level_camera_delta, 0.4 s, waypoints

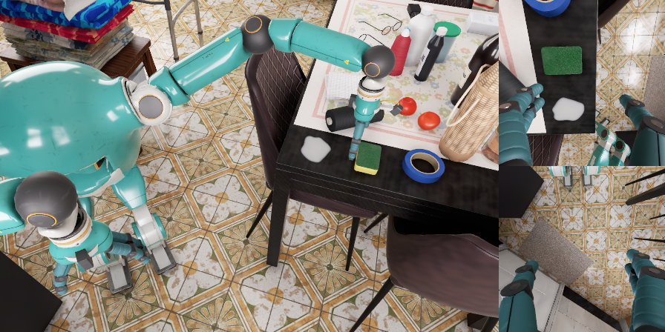R -263 626 260, 0 100 0, 89 0 45, 126, tips 0 -75 146, 12 74 147, -12 74 147. L 295 704 665, 4 100 -3, -38 -1 -92, 114, tips 0 66 145, 12 -65 147, -12 -65 147. Camera 1587, 0 78 63, 100 0 0

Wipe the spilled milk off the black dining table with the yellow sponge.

L550533523500491499501t500501500i500500500m500500500
